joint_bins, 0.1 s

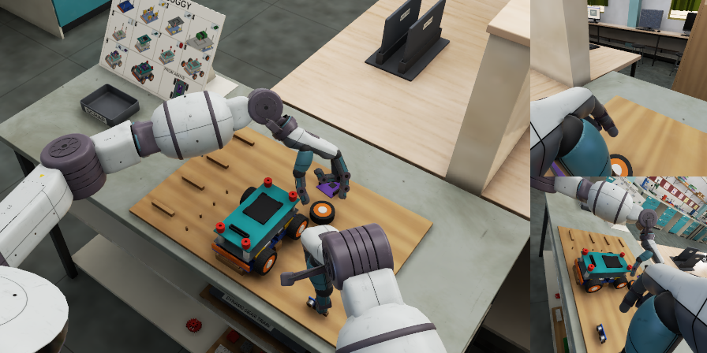R joints 143 70 -75 119 103 -76 8, 641 -248 995, -3 -2 -100, 70 71 -3, 47, tips 21 12 153, 21 105 154, 9 54 93. L joints 126 21 -78 60 116 -61 0, 937 -77 857, -38 -43 -82, -74 67 -1, 45, tips 22 -14 153, 22 -103 154, 8 -54 93. Torso joints 198. Base. Camera 111 -545 1905, 54 42 -72, 61 -79 0

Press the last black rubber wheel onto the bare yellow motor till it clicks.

128 128 128 128 128 128 128 101 128 128 128 128 128 128 128 128 128 126 128 128 128 127 129 127 96 128 128 128 128 128 128 128 128 128 128 128 128 128
